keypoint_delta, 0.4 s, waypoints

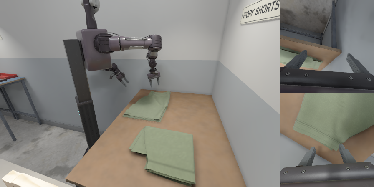R 124 439 1180, 12 99 3, -94 13 -31, 65. L -157 443 1260, 57 82 -4, 6 0 100, 110. Base. Camera 538, -2 40 91, 100 4 0

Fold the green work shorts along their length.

R527519501471508516504496470 L500500500500500505499500496 B500500500
